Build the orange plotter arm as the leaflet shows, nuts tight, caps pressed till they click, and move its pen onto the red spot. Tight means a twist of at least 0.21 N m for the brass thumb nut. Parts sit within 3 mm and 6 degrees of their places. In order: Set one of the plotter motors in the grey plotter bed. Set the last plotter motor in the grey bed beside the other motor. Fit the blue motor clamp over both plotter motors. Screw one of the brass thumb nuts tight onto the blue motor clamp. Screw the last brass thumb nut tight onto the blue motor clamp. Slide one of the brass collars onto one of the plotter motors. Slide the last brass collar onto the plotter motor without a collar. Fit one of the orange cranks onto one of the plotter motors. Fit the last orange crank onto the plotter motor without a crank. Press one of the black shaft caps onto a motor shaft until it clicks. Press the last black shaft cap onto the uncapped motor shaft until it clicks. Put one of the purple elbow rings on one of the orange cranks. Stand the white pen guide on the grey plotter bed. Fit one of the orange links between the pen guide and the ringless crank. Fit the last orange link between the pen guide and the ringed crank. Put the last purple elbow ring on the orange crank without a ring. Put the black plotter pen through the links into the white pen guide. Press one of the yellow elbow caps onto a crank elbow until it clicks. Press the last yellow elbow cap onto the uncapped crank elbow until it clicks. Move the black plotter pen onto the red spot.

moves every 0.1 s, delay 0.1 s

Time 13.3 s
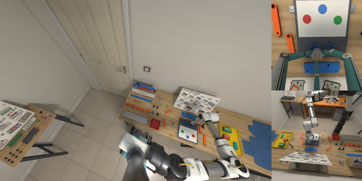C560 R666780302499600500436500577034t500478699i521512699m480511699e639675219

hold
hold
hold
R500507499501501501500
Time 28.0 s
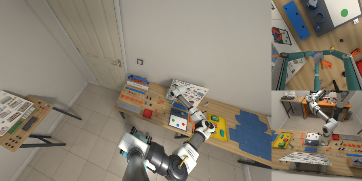C560 R612769360500600500408500462034t500478698i520512699m480512699e627679268

R550518441500446500500
R543524449500448500500i472488490
R531527462500455500500
R520526474499465500500
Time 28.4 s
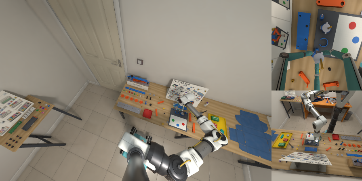C560 R626774344500600500439500421034t500478698i520512699m480512699e633678255

R510517486499478500500
hold
hold
hold
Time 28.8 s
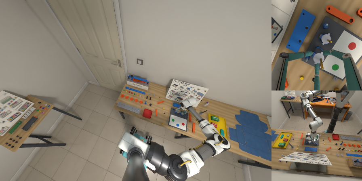C560 R631781338500600500466500406034t500478698i520512699m480512699e634679250

R499499499
hold
R499503500
R499510501501500500500
R499516502
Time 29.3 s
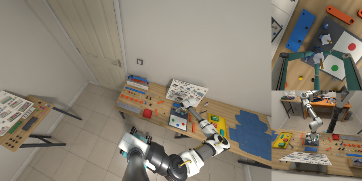C560 R631782338500600500467500406034t500478698i520512699m480512699e634680250

R499518502
R498514501500499499500
hold
Rt500515496i471489489m528488489
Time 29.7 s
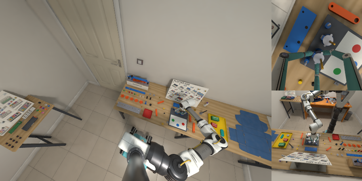C560 R631787338500600500467500406034t500478698i520512699m480512699e633682252

hold
R499499499
hold
hold
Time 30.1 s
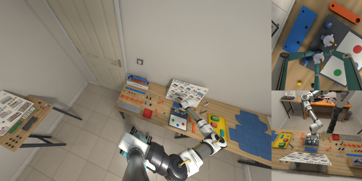C560 R632788338501600500468500405034t500479698i520513699m480512699e633683252

R499500500
R498502500
R498503500i472488489m529489489
R498504499
R498504499
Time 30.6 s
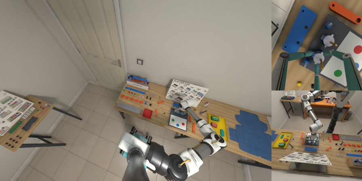C560 R631789339500600500468500405034t500479698i520513699m480512699e632684252

R499505499
R499505499
R499504499
hold
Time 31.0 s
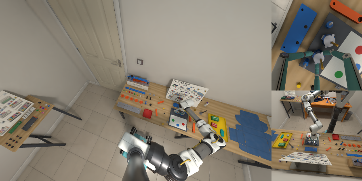C560 R631791338500600500468500405034t500479698i520513699m480513699e632684252

hold
R499501500t500510498i478491493m522492493
Rt500504499i492497498m508497498
Rt500499500i501500500m499500500
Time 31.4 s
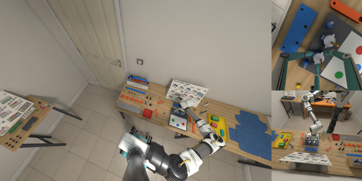C560 R632791339500600500468500405034t500479698i520513699m480513699e632685253

Rt500499500i501501500m499501500
Rt500498500i502501500m499501500
Rt500498500m498501501
Rt500494500i505503500m494503501
Rt500493500i505503500m492504501
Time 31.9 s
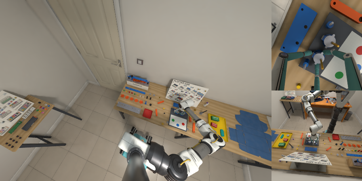C560 R632792339500600500468500405039t500475698i523514699m478513698e632685253

Rt500494501m491504501
Ri502500500m497502500
Rt500498501m500500501
Rm501499500
Rm501499500
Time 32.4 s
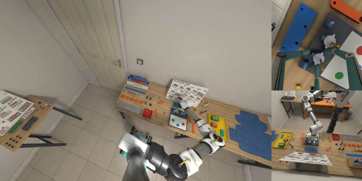C560 R632792339501600500468500405053t500467699i528516699m471517700e632685253

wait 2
R498486499
R499473499500501500500
R500466501500507500500e506484495
R500467501500515500500e505486498
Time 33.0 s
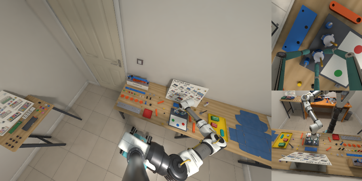C560 R632787339501600500467500406053t500467699i528516699m471517699e632684252

R501470503500529500500e504487497
R501471504500541500500
R503472505500551500500
R504472506500555500500
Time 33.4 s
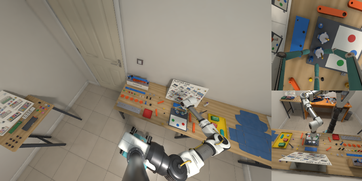C560 R632777340501600500433501426053t500467699i528516699m471517699e634679251

R506474509500557500500
R507477512500557500500
R510484515500557500500e496497514
R511491519500557500500
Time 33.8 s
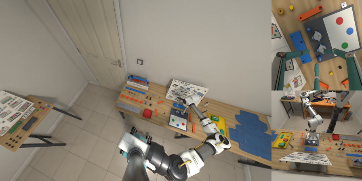C560 R635770343501600500404501473053t500467699i528516699m471517699e634678252

R513500519500558500500
R513507520500558500500
R512512518501558500500
R511515518501557499500
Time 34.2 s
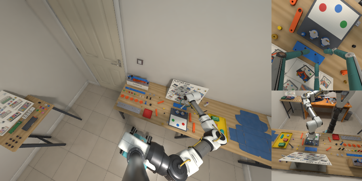C560 R639770349500600500407500537053t500467699i528516699m471517699e632678258

R511517516500557499500e485512522
R510517516500557499500e483512524
R510518515500557500500e482512524
R509519514500557500500e481512524
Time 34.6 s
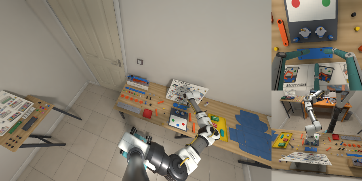C560 R643776355500600500447500585053t500467699i528516699m471517699e627683265

R509520513500557499500
R508520513501556499500
R507521511501548499500
R506520509500537499500
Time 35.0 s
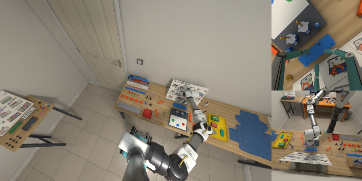C560 R646783359500600500508501600053t500467699i528516699m471517699e621687273

R504514505500523499500
R501506503
hold
hold
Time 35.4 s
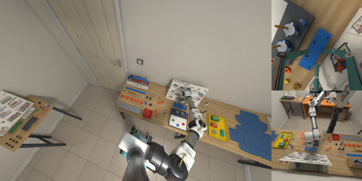C560 R648788361500600499534501594053t500467699i528516699m471517699e615690278

hold
Rt500497500i503502500m498501500
Rt500491500i508504500m493504500
Rt500486500i512507500m488507500
Rt500486500i513507500m487507500
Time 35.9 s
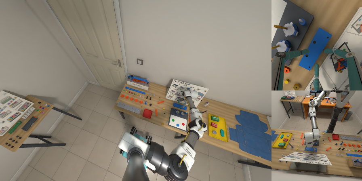C560 R648788361500600500534500594064t500461700i533519699m467519699e616690278

hold
hold
Ri501501500m499501500
hold
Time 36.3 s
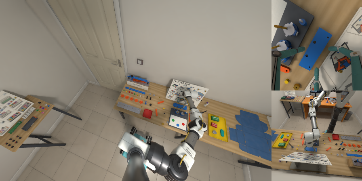C560 R648788361500600500534500594088t500450699i543525699m457525699e616690278

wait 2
R498499500
R498504499
R498511499501500500500
R498517498
R498519498
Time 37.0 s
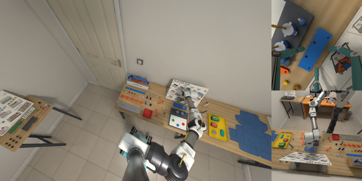C560 R648790361500600500534500594088t500450699i543525699m457525699e615691279

R498517499
R498514499
hold
hold
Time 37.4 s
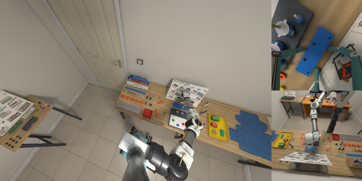C560 R648796361500600500534500594088t500450699i543525699m457525699e611693281

hold
R498499498
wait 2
Rt500505500i496498500m504498500
hold
Rt500505500
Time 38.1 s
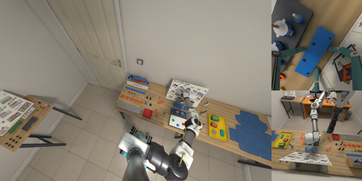C560 R648797361500600500534500594085t500452699i542524699m458524699e611694281

Rt500505500i496497500m504497500
Rt500505500i496497500m504497500
Rt500505500i496497500m504497500
Rt500499500i500500501m504497500
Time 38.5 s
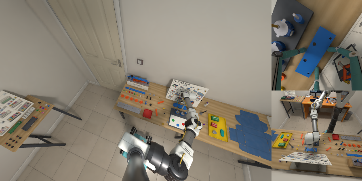C560 R649797361500600500534500594076t500455700i539522700m463522700e611694282

Rt500499500
Rm504497500
Rt500504499i496498499
Rt500509499i490495499m507496499
Rt500513498i485491497m513492497
Rt500513498i489491498m514492497
Rt500515498i491491498m513489497
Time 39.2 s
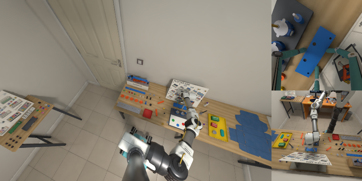C560 R649797361500600500534499594069t500457699i533521699m466522699e611694281

Rt500514499i493490499m508489499
hold
Ri493489498m506488498
R498493498
R498484496
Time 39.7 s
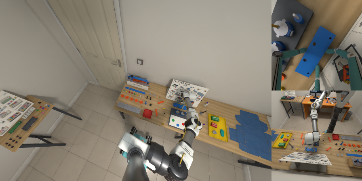C560 R648797361500600500534500594066t500456700i531520699m469520699e611694281

R499471491i495490499e524487480
R498459485t500515498m505489499
R498451476
R497447468500500501500
